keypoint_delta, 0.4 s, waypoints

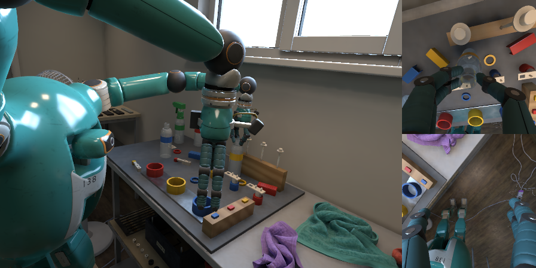R 35 225 414, 0 100 0, -6 0 -100, 126, tips 0 -75 146, 12 74 147, -12 74 147. L 190 329 971, -1 100 3, 44 3 -90, 19, tips 0 19 145, 12 -17 146, -12 -18 146. Base. Camera 510, 2 31 95, 100 -8 0

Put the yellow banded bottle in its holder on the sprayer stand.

R500500500t500500500i500500500m500500500 L499493499493500513506501487t500491497i500506498m500507498 B500500500
